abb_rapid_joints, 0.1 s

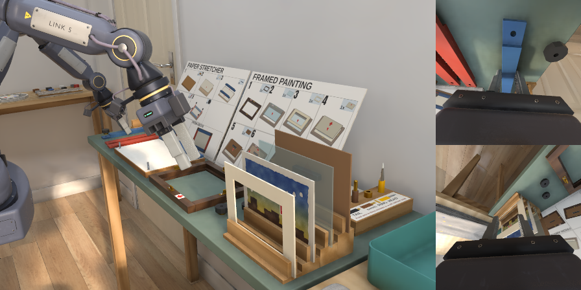R joints 20 10 -20 89 -19 45 14, 415 -576 184, 29 -31 -91, 73 69 0, 42. L joints -4 37 -21 97 -3 18 -12, 578 301 19, 44 0 -90, 0 100 0, 27. Torso joints 439. Base. Camera 97 -1237 440, 48 82 -31, 86 -51 -5
T_ROB_R: MoveAbsJ [20.3,9.6,-19.9,89.0,-19.0,44.8,13.6], vmax, fine, tool0;
T_ROB_R: g_MoveTo 41.8;
T_ROB_L: MoveAbsJ [-3.7,37.4,-20.8,96.9,-3.2,17.8,-11.6], vmax, fine, tool0;
T_ROB_L: g_MoveTo 27.5;
Set_torso [439.2];
Set_base [0.0,0.0,0.0];

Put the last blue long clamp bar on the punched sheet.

T_ROB_L: MoveAbsJ [-5.0,35.8,-21.5,96.7,-3.6,19.8,-11.1], vmax, fine, tool0;
T_ROB_L: g_MoveTo 0.5;
Set_base [-0.1,0.0,0.0];
